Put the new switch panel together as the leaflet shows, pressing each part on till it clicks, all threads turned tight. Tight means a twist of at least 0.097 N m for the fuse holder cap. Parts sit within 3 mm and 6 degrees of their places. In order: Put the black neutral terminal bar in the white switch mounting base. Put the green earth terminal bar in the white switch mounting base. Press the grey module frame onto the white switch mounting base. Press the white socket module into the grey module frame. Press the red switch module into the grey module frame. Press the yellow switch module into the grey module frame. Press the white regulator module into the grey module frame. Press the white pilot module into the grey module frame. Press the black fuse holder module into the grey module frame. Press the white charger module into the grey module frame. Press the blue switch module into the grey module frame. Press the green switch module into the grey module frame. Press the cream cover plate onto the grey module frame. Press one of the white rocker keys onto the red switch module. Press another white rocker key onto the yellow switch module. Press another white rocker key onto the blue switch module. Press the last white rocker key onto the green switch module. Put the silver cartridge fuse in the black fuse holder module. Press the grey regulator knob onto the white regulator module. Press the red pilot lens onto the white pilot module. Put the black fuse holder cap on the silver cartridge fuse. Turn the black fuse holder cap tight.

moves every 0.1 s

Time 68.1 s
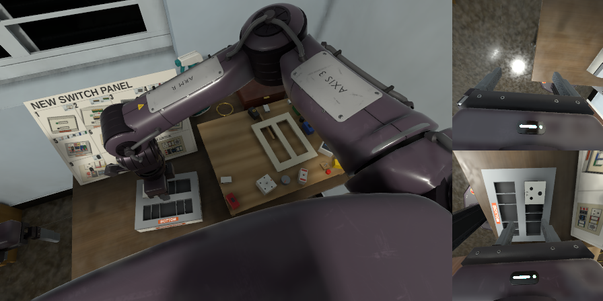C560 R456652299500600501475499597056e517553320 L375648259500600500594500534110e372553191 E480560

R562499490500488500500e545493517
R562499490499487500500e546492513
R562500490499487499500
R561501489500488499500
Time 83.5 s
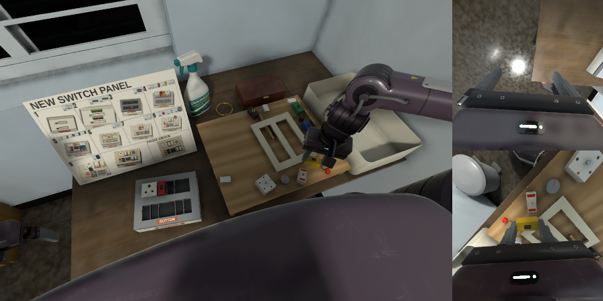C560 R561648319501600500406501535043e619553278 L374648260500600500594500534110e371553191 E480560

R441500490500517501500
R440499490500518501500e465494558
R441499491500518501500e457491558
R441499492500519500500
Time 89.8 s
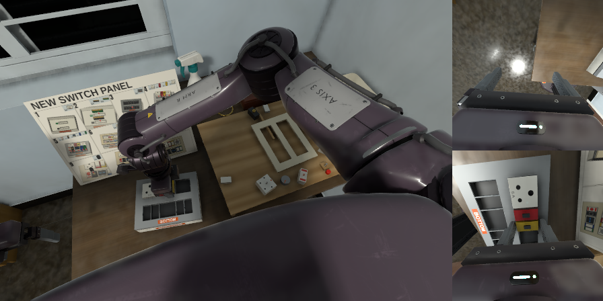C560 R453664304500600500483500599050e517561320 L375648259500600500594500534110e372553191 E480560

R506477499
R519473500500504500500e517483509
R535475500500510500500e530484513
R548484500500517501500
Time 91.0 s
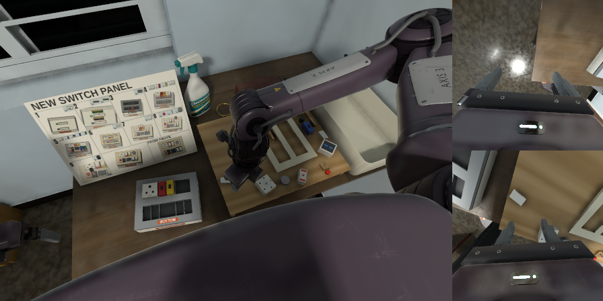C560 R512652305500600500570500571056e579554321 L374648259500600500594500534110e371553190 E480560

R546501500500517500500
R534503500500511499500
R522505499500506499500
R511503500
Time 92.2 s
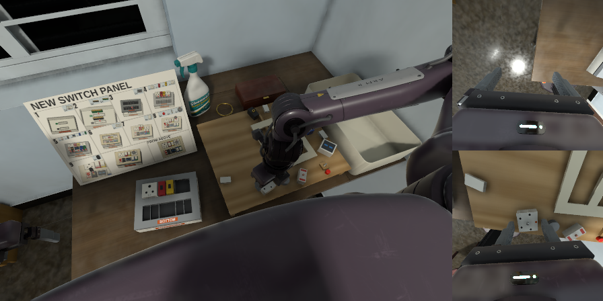C560 R528656305500600500583500556056e595555311 L374648259500600500594500534110e371553191 E480560

R501512500
R501509500
hold
R501501499
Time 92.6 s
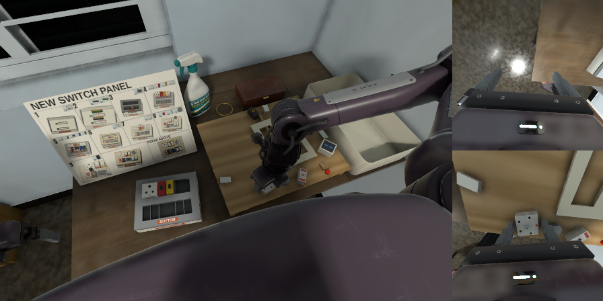C560 R528660305500600500583500556056e594557312 L374648259500600500594500534110e371553191 E480560

hold
hold
R500500500500500500460
R500500500500500500460
R501499499500500500460
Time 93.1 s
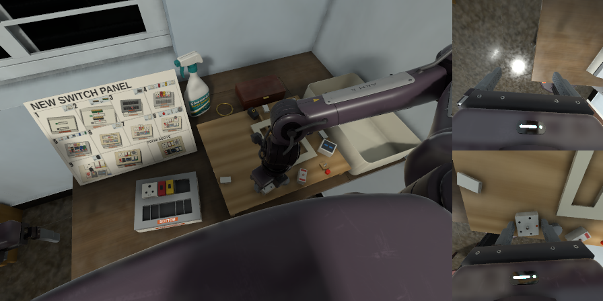C560 R528660305500600500583500556056e594557312 L374648259500600500594500534110e371553191 E480560

hold
R501499500500500501460
R501500500500500500490
R501500499500500500490
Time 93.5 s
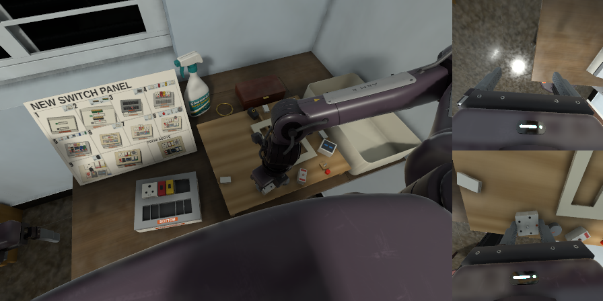C560 R528660305500600500583500556043e594557312 L374648259500600500594500534110e371553191 E480560

R500500499500500500490
hold
hold
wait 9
R500490500
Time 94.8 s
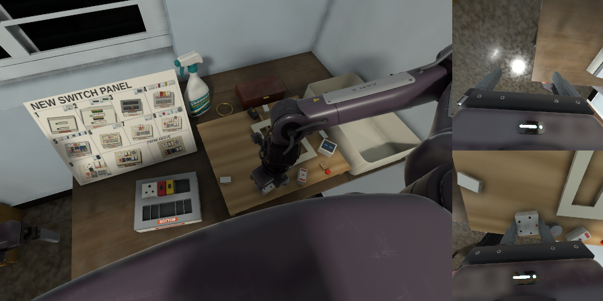C560 R528660305500600500583500556043e594557312 L374648259500600500594500534110e371553191 E480560

R496480500
R484476499500495500500
R470478499500490500500e470490522
R457486499500483500500e452492528
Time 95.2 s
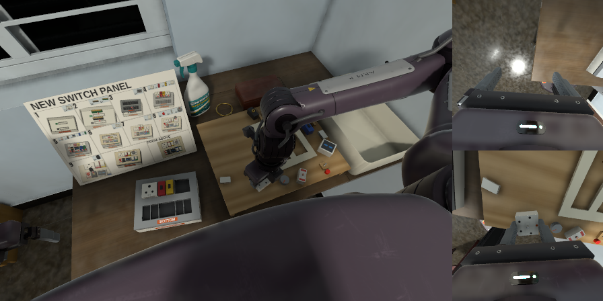C560 R521651305500600500578500562043e588554316 L374648259500600500594500534110e371553191 E480560

R448493500500475500500
R445497500500470500500
R445499500500468500500
R446500499500467501500e440498509
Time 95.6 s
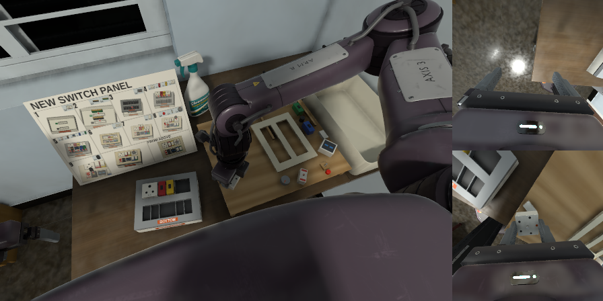C560 R497649306501600500545500589043e562553326 L374648259500600500594500534110e372553190 E480560

R445499499500467501500e441496504
R446499500500469501500e445497499
R448500500500473501500e447498496
R455505500501478501500
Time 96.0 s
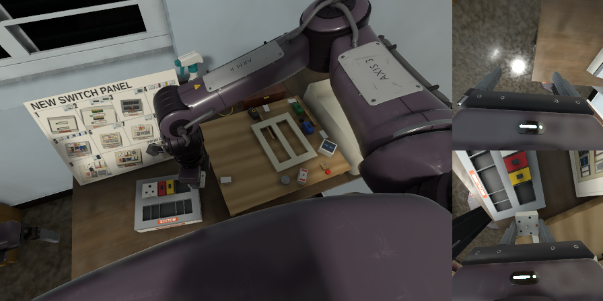C560 R473649306500600499499501600043e537551327 L375648259500600500594500534110e372553190 E480560

R465511500501484501500
R480515500500492501500
R493516500
R500510500
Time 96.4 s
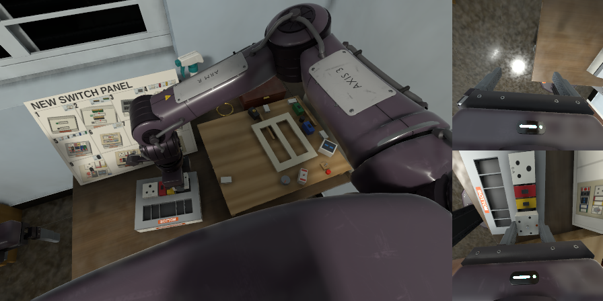C560 R462655306500600500483500599043e527555324 L375648259500600500594500534110e372553191 E480560

R502503500500500500500
hold
R501499499
hold
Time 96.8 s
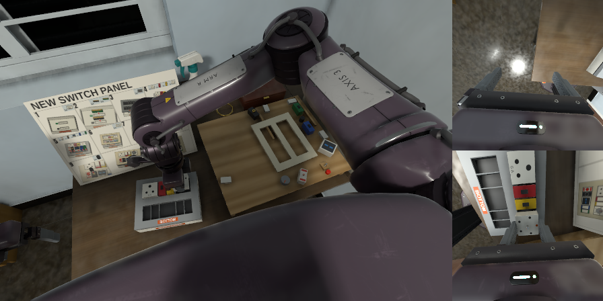C560 R462656306500600500483500599043e526555324 L375648259500600500594500534110e372553191 E480560

hold
hold
R502498499
hold
hold
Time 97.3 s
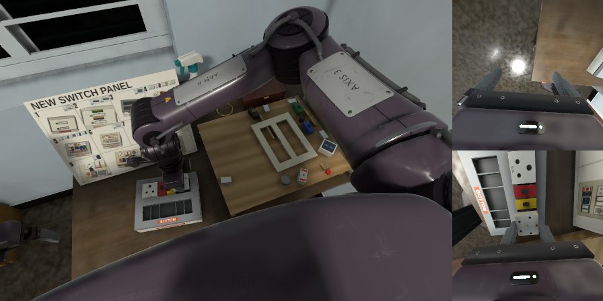C560 R462656306500600500483500599043e526555324 L375648259500600500594500534110e372553191 E480560

hold
R501501500
R501503500
R501505499
R502507499
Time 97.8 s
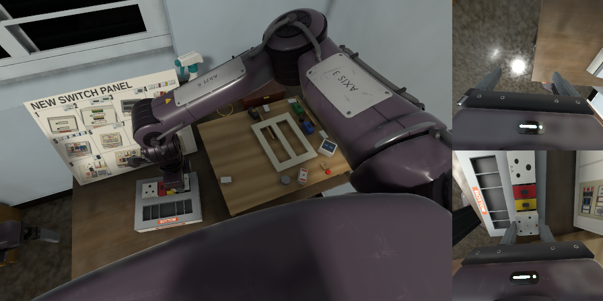C560 R462657306500600500484500599043e526556324 L375648259500600500594500534110e372553191 E480560

R502507499
R501507500
R501506500
R501504500
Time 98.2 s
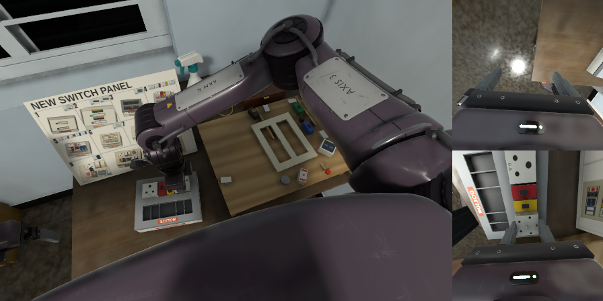C560 R462661306500600500484500599043e526558324 L375648259500600500594500534110e372553191 E480560

R500501499
R500500498
hold
R502501498
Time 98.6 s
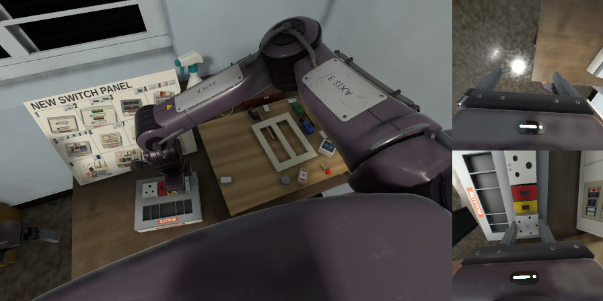C560 R462661306500600500484500599043e525559323 L375648259500600500594500534110e372553191 E480560

R502502499
R501503500
R501507500
R501510500
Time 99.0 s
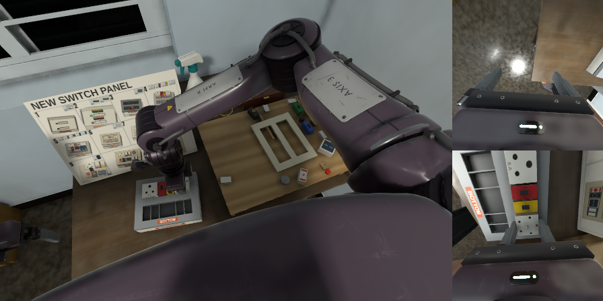C560 R462663306500600500483500599043e525559323 L375648259500600500594500534110e372553191 E480560

R501512500
R501515500
R501512500
R501511500
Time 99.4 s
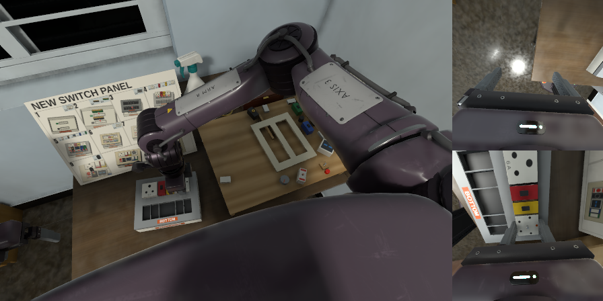C560 R461664307500600500483500599043e524561324 L374648260500600500594500534110e371553192 E480560

R501507500
R502502500
Re499498500
hold
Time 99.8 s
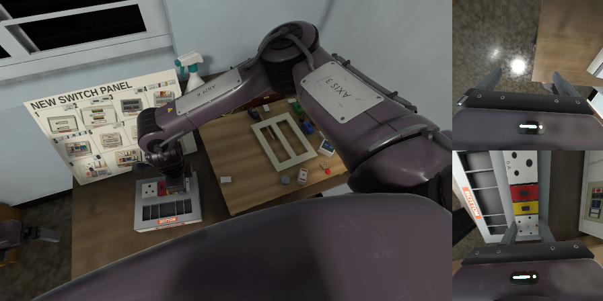C560 R462664306500600500483500599043e525560323 L375648260500600500594500534110e372553191 E480560

R501501500
hold
R501501500500500500510
R501500500500500500507
hold
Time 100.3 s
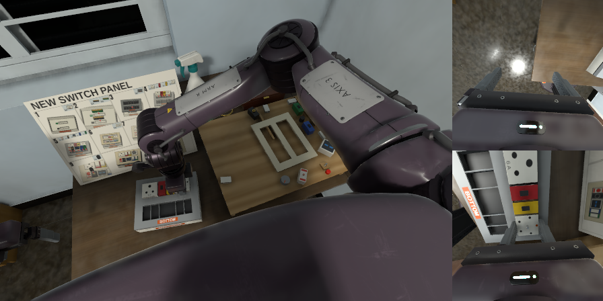C560 R462664306500600500483500599046e525559323 L375648259500600500594500534110e372553191 E480560

R501499500
hold
hold
hold
hold
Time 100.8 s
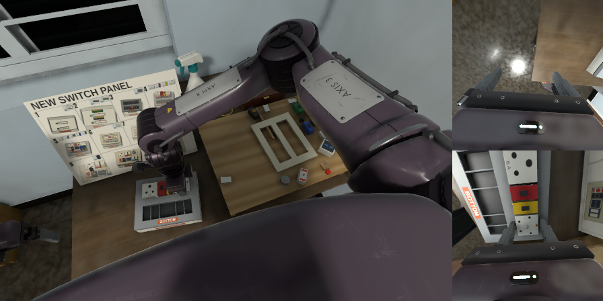C560 R462664306500600500483500599050e525559323 L375648259500600500594500534110e372553191 E480560

hold
R502489499500500500506
R506479500
R518475501501501500500
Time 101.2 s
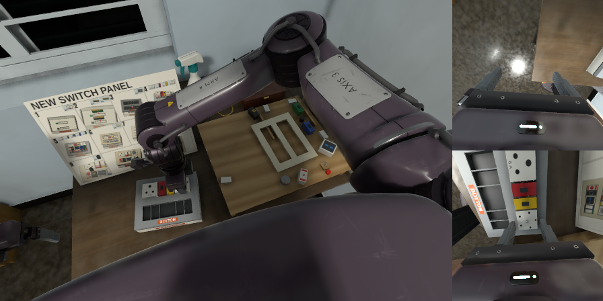C560 R464658306500600500484500599051e527557324 L375648259500600500594500534110e372553190 E480560

R532477501500502501500
R545484503500505500500
R554493503500507500500e547492506
R558498503500508500500e552492503
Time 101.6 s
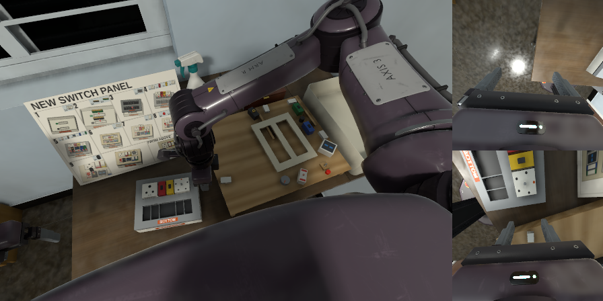C560 R484652307500600500492500600056e545552327 L375648259500600500594500534110e372553190 E480560

R558500503500508500500
R558500503500509500500
R558500503499510500500
R558500503499510499500
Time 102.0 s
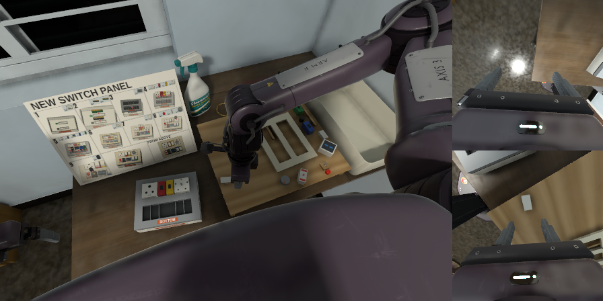C560 R509652309499600500506500600056e571551324 L374648259500600500594500534110e372553190 E480560

R558500503500510499500e556496477
R557500503500510500500e558496467
R557500503500510500500e557499461
R557500503500509500500e555504452
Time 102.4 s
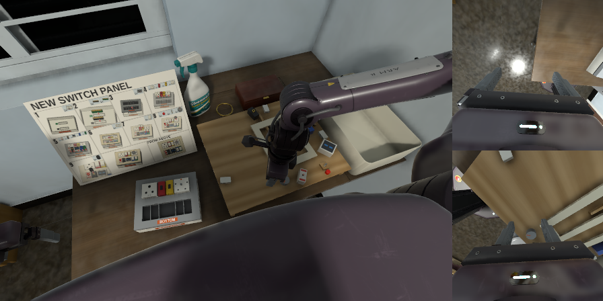C560 R534652311499600500521500598056e597550309 L374648259500600500594500534110e371553191 E480560

R556500503500508500500e549509446 Le499501502
R550500503500506499500
R543501502500505499500
R531503502
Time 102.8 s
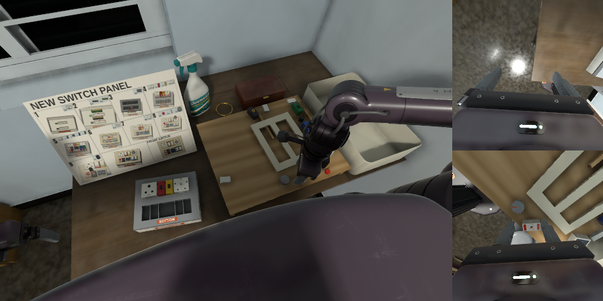C560 R555653312500600500530501595056e615553287 L374648260500600500594500534110e371553191 E480560

R520504501500502500500
R510503501
R504501500
hold
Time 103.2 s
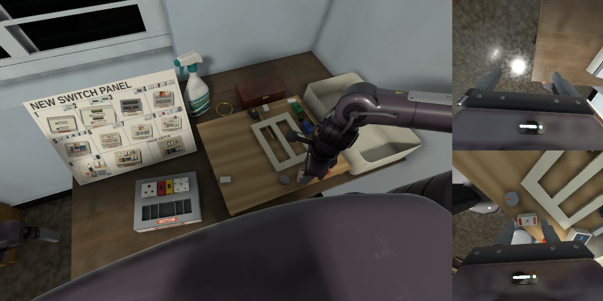C560 R558654312500600500531501595056e618553281 L374648259500600500594500534110e371553191 E480560

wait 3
R500500499
R499500499
hold
hold
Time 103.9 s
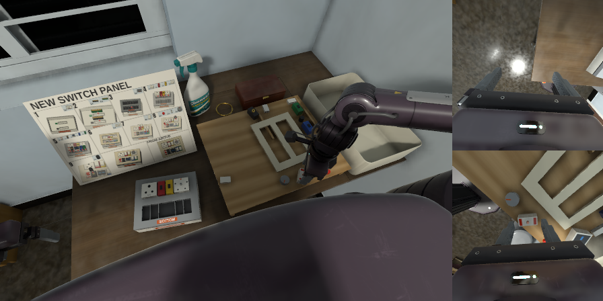C560 R558654312500600500531501595056e618553281 L374648259500600500594500534110e371553191 E480560

hold
R501501499
R501504499
R501509499
R500512500501500500500
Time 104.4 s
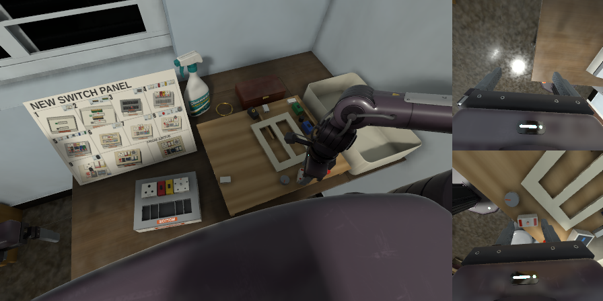C560 R558656312500600500531501595056e617553282 L374648259500600500594500534110e371553191 E480560

R500510499
R501507499
R501504500
hold
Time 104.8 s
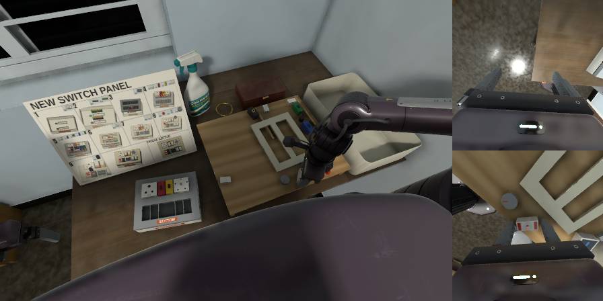C560 R558659312500600500531500595056e617554284 L374648259500600500594500534110e371553191 E480560

hold
R500499499
R500499499500500500460
R500500499500500500460
R500500499500500500460
R501500499500500500460
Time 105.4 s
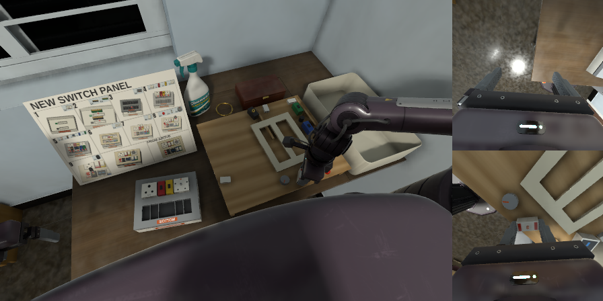C560 R558660312500600500531500595045e616553284 L374648259500600500594500534110e371553191 E480560

R501500500500500500490
R501499499500501500490
R500499499500500500490
hold
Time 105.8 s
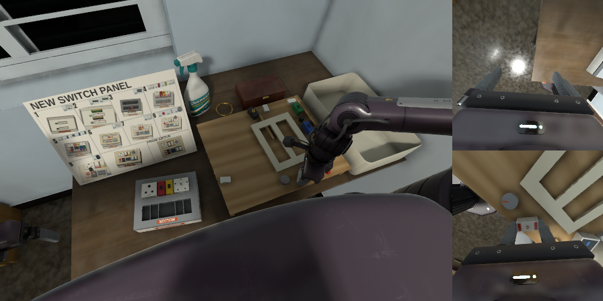C560 R558660312500600500531500595043e616553284 L374648259500600500594500534110e371553191 E480560

R500500500500500500500
R501500499
hold
hold
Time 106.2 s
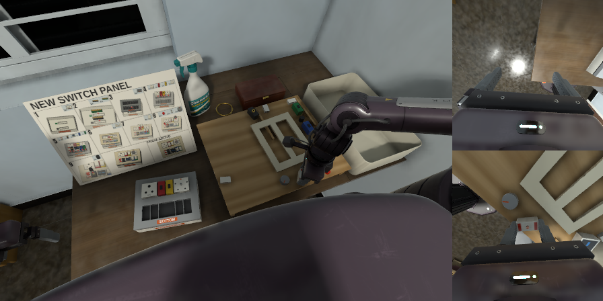C560 R558660312500600500531500595043e616554284 L374648259500600500594500534110e371553191 E480560

hold
R499489499
R495478498
R482475495500499500500
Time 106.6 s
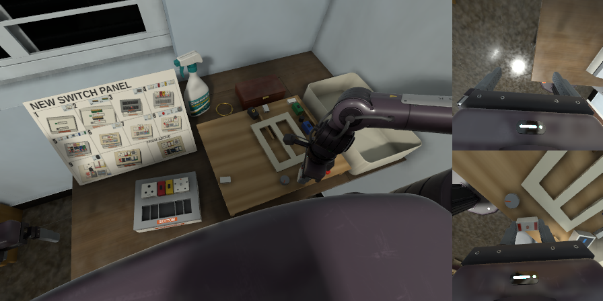C560 R557655312500600500531500595043e617553282 L374648259500600500594500534110e371553191 E480560

R466478492500498500500
R453487490500496500500
R446495488500495500500
R443498486500494500500
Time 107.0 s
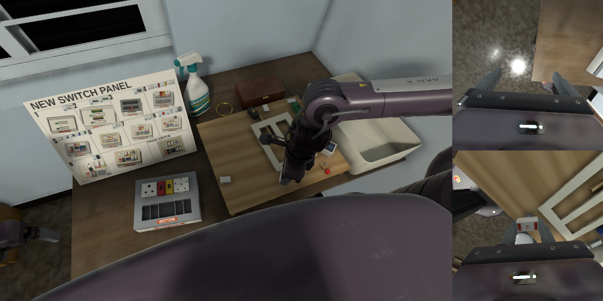C560 R538649308500600501526499597043e605552301 L374648260500600500594500534110e371553191 E480560

R443499485500493500500
R443500485499493500500
R443499485500493501500
R443499485500492501500e429497528
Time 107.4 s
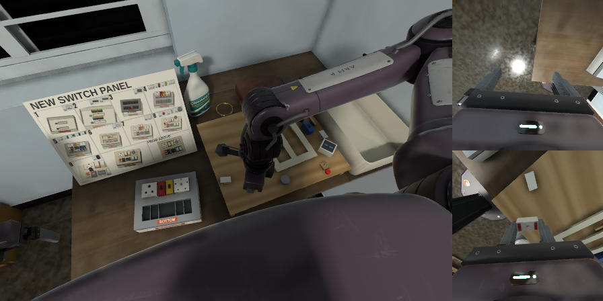C560 R513649302500600500516500599043e578554322 L374648259500600500594500534110e371553190 E480560

R443499486500491501500e428493520
R444499487500491500500e432497512
R444500486500492500500e435503504
R444500485500492501500e435494498
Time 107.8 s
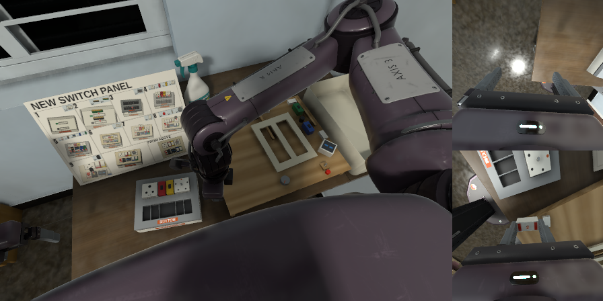C560 R487649296501600500503500600043e547553328 L375648259500600500594500534110e372553191 E480560

R444499486500492501500e438490492
R444499487500493501500e444496488
R443499486500493501500
R445499486500493501500
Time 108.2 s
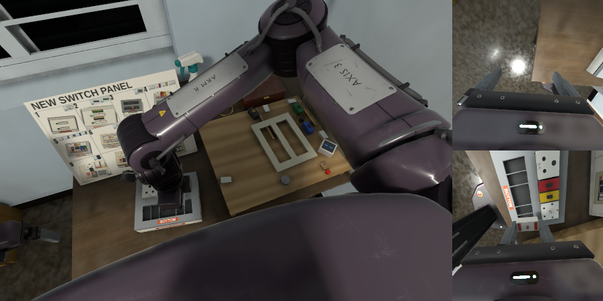C560 R461649290500600500491500600043e521551322 L375648259500600500594500534110e372553191 E480560

R446500487500494501500
R452503488500496500500
R461507490500497500500e463503474
R476512494501498501500e478507482
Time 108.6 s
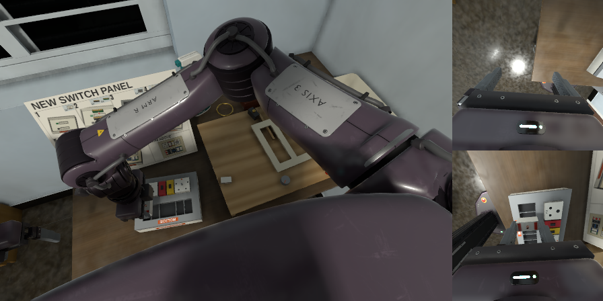C560 R440651285501600499484501599043e502553311 L375648259500600500594500534110e372553191 E480560

R490514498e489509490
R499510500
hold
hold
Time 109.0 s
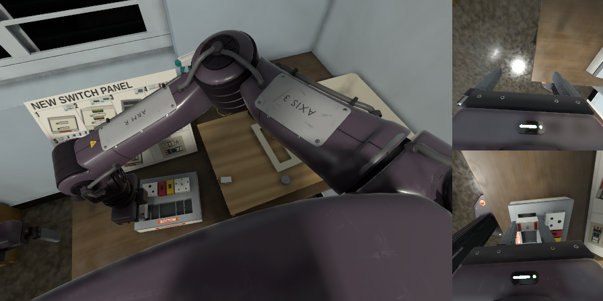C560 R437655285500600500484500599043e499555309 L375648259500600500594500534110e372553191 E480560

hold
hold
hold
hold
R502499500
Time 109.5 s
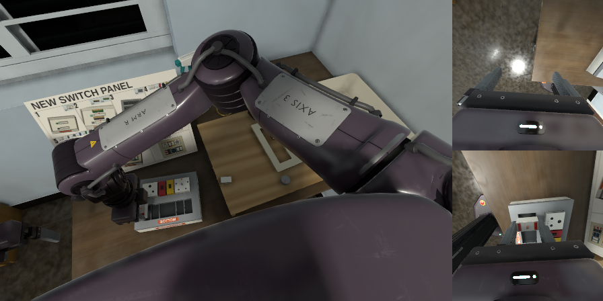C560 R437655285500600500484500599043e499555309 L375648259500600500594500534110e372553191 E480560

hold
hold
hold
R502501499
R502503499
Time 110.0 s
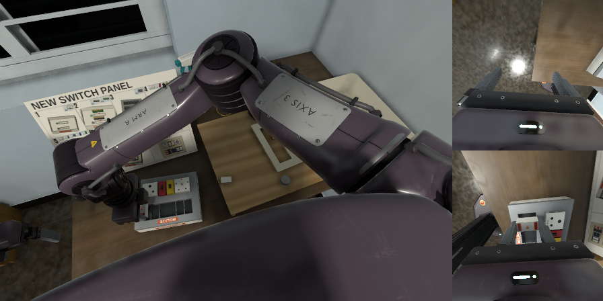C560 R437656285500600500484500599043e500556309 L375648259500600500594500534110e372553191 E480560

R501506499
R501508499
R501509499
R501509499
